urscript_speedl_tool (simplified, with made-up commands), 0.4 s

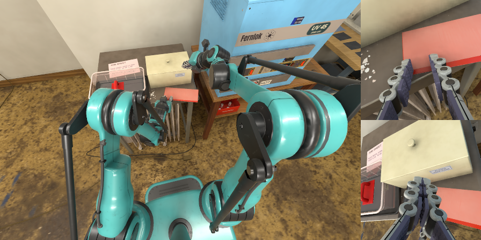R 25 541 642, -45 66 61, 79 61 -8, 0. L -78 744 590, 9 55 83, 99 0 -11, 28. Camera 765, 0 86 51, 100 0 0

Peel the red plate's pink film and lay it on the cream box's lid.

right: speedl(in_tool([0.000, 0.074, 0.025, -0.04, -0.21, -0.36]), a=5)
right: rq_move(167)
left: speedl(in_tool([0.045, 0.017, 0.008, 0.00, -0.14, 0.00]), a=5)
left: rq_move(107)
